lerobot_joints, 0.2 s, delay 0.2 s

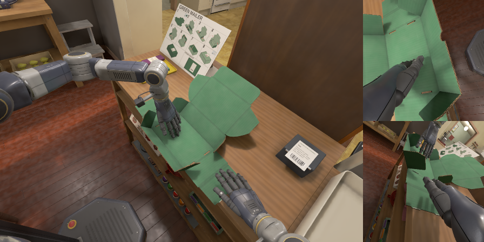R joints 62 57 -59 68 95 -89 -75, 509 -315 883, 7 19 -98, 33 92 21, 30, tips 55 104 75, 27 144 97, 5 154 102, -18 144 97, -40 123 85. L joints 24 77 -78 77 76 -90 -19, 501 103 904, -16 46 -87, -31 82 48, 29, tips 55 -104 74, 26 -141 100, 4 -153 102, -17 -145 98, -40 -123 85. Torso joints 545. Base. Camera 262 -302 1485, 44 46 -77, 78 -62 7
{"right_j1.pos": 62.5, "right_j2.pos": 57.1, "right_j3.pos": -59.4, "right_j4.pos": 67.6, "right_j5.pos": 95.0, "right_j6.pos": -88.7, "right_j7.pos": -74.8, "right_grip.pos": 31, "right_thumb_x.pos": 55.1, "right_thumb_y.pos": 103.9, "right_thumb_z.pos": 74.8, "right_index_x.pos": 26.6, "right_index_y.pos": 143.8, "right_index_z.pos": 96.8, "right_middle_x.pos": 4.9, "right_middle_y.pos": 153.7, "right_middle_z.pos": 102.0, "right_ring_x.pos": -17.8, "right_ring_y.pos": 144.4, "right_ring_z.pos": 97.3, "right_little_x.pos": -40.2, "right_little_y.pos": 122.7, "right_little_z.pos": 85.1, "left_j1.pos": 24.3, "left_j2.pos": 76.7, "left_j3.pos": -78.1, "left_j4.pos": 77.2, "left_j5.pos": 76.2, "left_j6.pos": -90.4, "left_j7.pos": -19.4, "left_grip.pos": 30, "left_thumb_x.pos": 55.4, "left_thumb_y.pos": -103.6, "left_thumb_z.pos": 74.4, "left_index_x.pos": 26.3, "left_index_y.pos": -141.4, "left_index_z.pos": 99.8, "left_middle_x.pos": 4.0, "left_middle_y.pos": -153.3, "left_middle_z.pos": 101.9, "left_ring_x.pos": -17.4, "left_ring_y.pos": -145.1, "left_ring_z.pos": 97.6, "left_little_x.pos": -40.0, "left_little_y.pos": -122.7, "left_little_z.pos": 85.3, "t1.pos": 545.4, "forward.pos": 0.0, "left.pos": 0.0, "turn_left.pos": 0.0}

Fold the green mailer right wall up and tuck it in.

{"right_j1.pos": 82.9, "right_j2.pos": 37.2, "right_j3.pos": -62.7, "right_j4.pos": 78.9, "right_j5.pos": 96.5, "right_j6.pos": -94.4, "right_j7.pos": -84.3, "right_grip.pos": 31, "right_thumb_x.pos": 54.4, "right_thumb_y.pos": 104.3, "right_thumb_z.pos": 74.9, "right_index_x.pos": 26.6, "right_index_y.pos": 143.7, "right_index_z.pos": 96.8, "right_middle_x.pos": 5.0, "right_middle_y.pos": 154.0, "right_middle_z.pos": 101.6, "right_ring_x.pos": -17.9, "right_ring_y.pos": 145.2, "right_ring_z.pos": 97.3, "right_little_x.pos": -40.2, "right_little_y.pos": 122.7, "right_little_z.pos": 85.1, "left_j1.pos": 22.7, "left_j2.pos": 77.1, "left_j3.pos": -79.2, "left_j4.pos": 75.2, "left_j5.pos": 76.2, "left_j6.pos": -91.9, "left_j7.pos": -19.6, "left_grip.pos": 14, "left_thumb_x.pos": 55.4, "left_thumb_y.pos": -103.6, "left_thumb_z.pos": 74.4, "left_index_x.pos": 26.7, "left_index_y.pos": -143.6, "left_index_z.pos": 96.3, "left_middle_x.pos": 5.5, "left_middle_y.pos": -145.3, "left_middle_z.pos": 110.1, "left_ring_x.pos": -17.5, "left_ring_y.pos": -145.0, "left_ring_z.pos": 97.3, "left_little_x.pos": -39.9, "left_little_y.pos": -122.7, "left_little_z.pos": 85.4, "t1.pos": 544.9, "forward.pos": 0.1, "left.pos": 0.1, "turn_left.pos": 0.0}
